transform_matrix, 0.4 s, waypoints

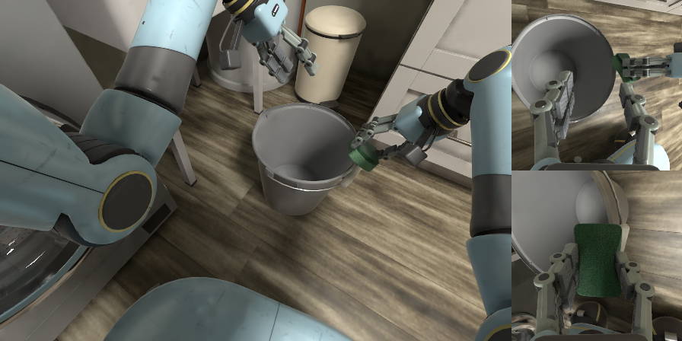R 556 -86 323, 15 41 -90, -17 -89 -43, 42. L 572 95 454, 29 -55 -78, -33 -82 46, 55. Head 21 55. Camera 166 26 699, 53 21 -82, 36 -93 0
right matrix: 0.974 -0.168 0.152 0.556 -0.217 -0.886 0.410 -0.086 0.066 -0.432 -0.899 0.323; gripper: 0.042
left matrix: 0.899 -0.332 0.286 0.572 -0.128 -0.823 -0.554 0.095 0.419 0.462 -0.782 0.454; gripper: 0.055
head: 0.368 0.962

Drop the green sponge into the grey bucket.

right matrix: 0.969 -0.239 0.055 0.586 -0.220 -0.745 0.630 0.001 -0.110 -0.623 -0.775 0.303; gripper: 0.041
left matrix: 0.899 -0.325 0.292 0.572 -0.121 -0.827 -0.549 0.095 0.420 0.458 -0.783 0.454
